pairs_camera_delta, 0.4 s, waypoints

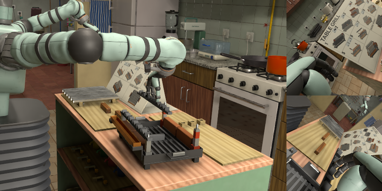R 36 7 1164, -5 96 27, -31 -27 91, 50, tips 12 6 105, 18 74 105, 3 63 105. L -264 -276 1788, -4 96 26, -100 -4 -3, 40, tips 13 -13 104, 18 -65 105, 3 -66 105. Base. Camera 1340, 4 -96 -27

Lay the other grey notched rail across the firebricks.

R: position x=+72 y=+0 z=-64 rotation rx=-0.5 ry=+1.7 rz=+0.3 grip=-15 thumb thumb_x=+2 thumb_y=+19 thumb_z=-2 index index_x=-1 index_y=-19 index_z=-2 middle middle_x=+0 middle_y=+0 middle_z=+0 | L: position x=+0 y=+0 z=+0 rotation rx=-0.1 ry=+0.0 rz=+0.0 grip=+1 thumb thumb_x=+0 thumb_y=+0 thumb_z=+0 index index_x=+0 index_y=+0 index_z=+0 middle middle_x=+0 middle_y=+0 middle_z=+0
